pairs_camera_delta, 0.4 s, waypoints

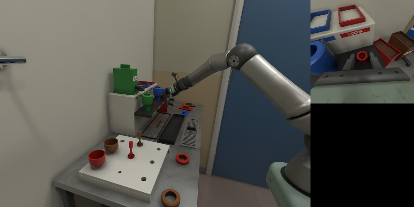R 47 -62 1048, -74 34 58, 52 -25 82, 45. Base. Camera 437, 3 -95 -31

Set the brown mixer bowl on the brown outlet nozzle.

position x=+8 y=-10 z=-9 rotation rx=+0.1 ry=+0.2 rz=-0.4 | base forward=+0 left=+0 turn_left=+0.0
